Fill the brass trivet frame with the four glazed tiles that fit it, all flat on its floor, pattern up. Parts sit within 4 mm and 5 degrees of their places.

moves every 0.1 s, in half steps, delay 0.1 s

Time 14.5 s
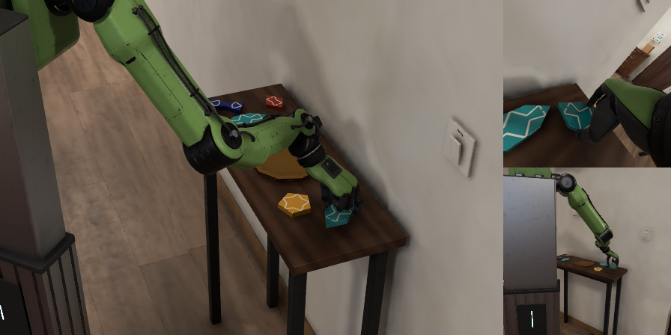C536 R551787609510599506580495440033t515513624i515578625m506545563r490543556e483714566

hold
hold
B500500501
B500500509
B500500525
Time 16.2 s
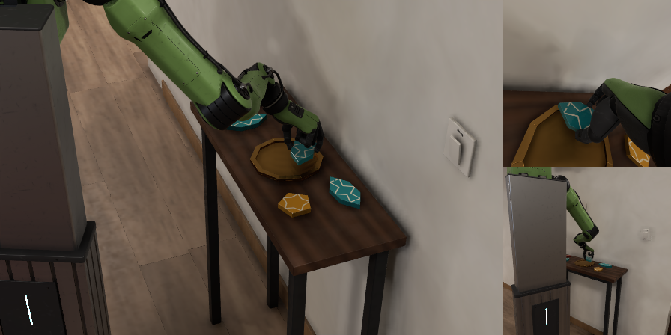C536 R533787669507599509597495475033t515513624i515578625m506545563r490543556e487714603

R500500500
hold
hold
hold
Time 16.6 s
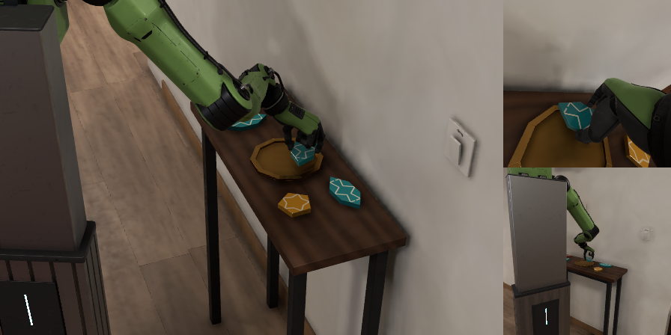C536 R533787669507599509597495475033t515513624i515578625m506545563r490543556e487714603

hold
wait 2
R500514498502500502500
R502530496502500504500
R502530496502500504500
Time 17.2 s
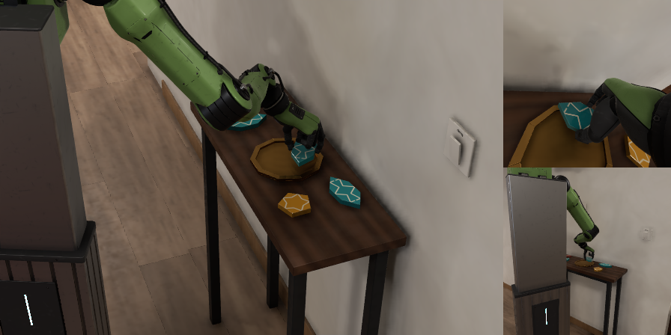C536 R533789668506599510597496475033t515513624i515578625m506545563r490543556e486715604

R500518500t500518498
R502506500
R504502498t500514498i501486498
Rt500505500i500496500
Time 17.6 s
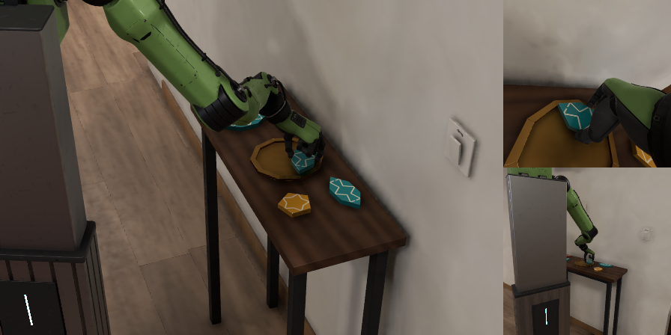C536 R534793668505599510597498475034t514512624i515577625m506545563r490543556e485715605

R502500500t501500500i500501500
Rt501498500i501502500
Rt501498500i501504500
Rt500497500i500504500
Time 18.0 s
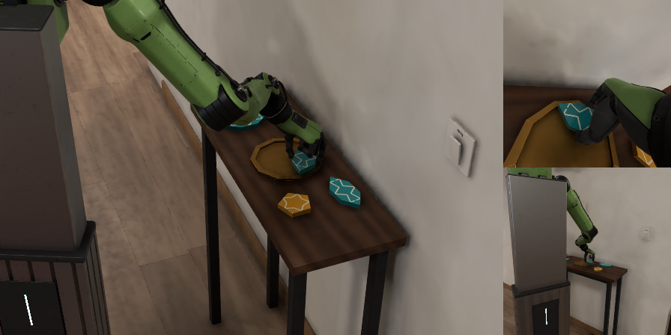C536 R534793668505599510597498475037t515510624i515580625m506545563r490543556e485715605

Rt500497500i500505500m500499505r500498504
Rt500499500m500499506r500499505
Rm500501507r500499505
Rt500501500m500500506r500499506
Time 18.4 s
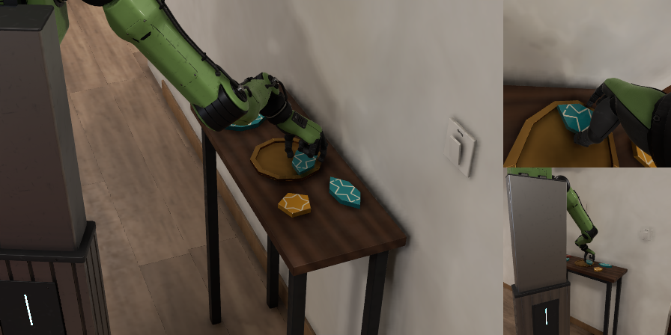C536 R534793668505599510597498475042t515507625i515585625m506544568r490542560e485715605

R498500498m500500505r500499505
Rm500499504r500499504
hold
hold
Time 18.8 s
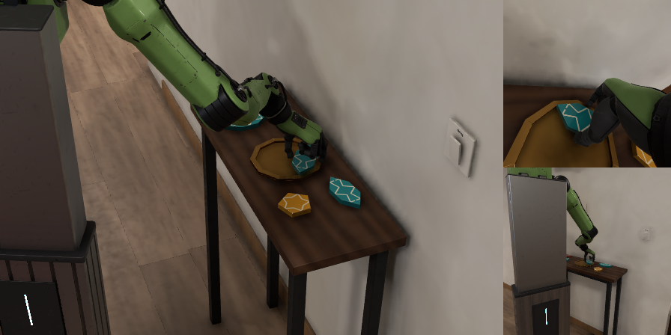C536 R534793668505599510597498475041t515508625i515585625m506544573r490540565e485715604

R500482502500500498500t500497500i500504500
R500466500496498494500
R510466486486484494500
R521476471476468493500
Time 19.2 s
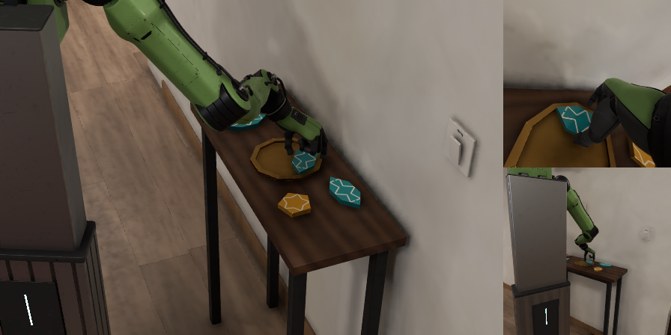C536 R534789668507599510597496475044t515506625i515588625m506543574r490540566e486714603

R529486461470460493500
R531496457466458495500
R534502453464456495500
R536502451466456495500
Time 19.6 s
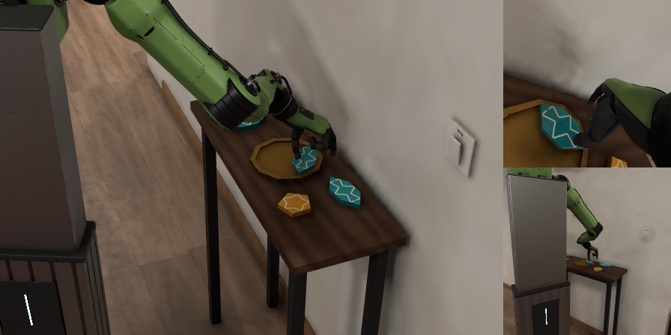C536 R541786659512599489599489507045t515506625i515589625m506543574r490540566e492708597

R536504447466458495500
R540504445466460495500
R540504443470464495500
R538502445476470495500
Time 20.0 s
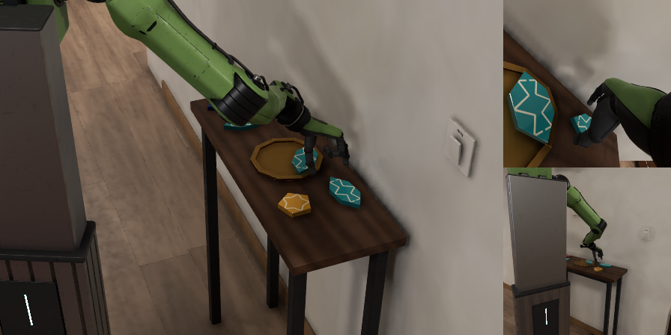C536 R549787647521593470592491538045t515506625i515589625m506543574r490540566e496703591

R529502455486482498500
R519500471494492498500
R508500486
hold
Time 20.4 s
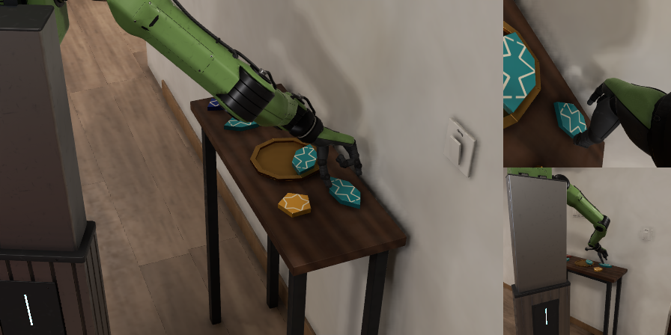C536 R555787639527590465587494550045t515506625i515589625m506543574r490540566e498700589

hold
hold
hold
R500516500500500502500t500502500i500497500
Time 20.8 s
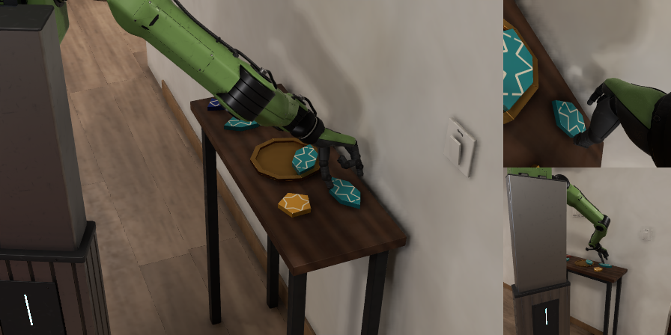C536 R555787638527590464587494550045t515506625i515589625m506543574r490540566e498699588

R500534500498500506500t500511500i500489500m500500498r500500499
R500540502498500506500t500502500i500497500m500501500r500500501
R500534502500500506500t501511499i501489499m500500498r500500498
R500522500t500501500i500497500m500500501r500500501
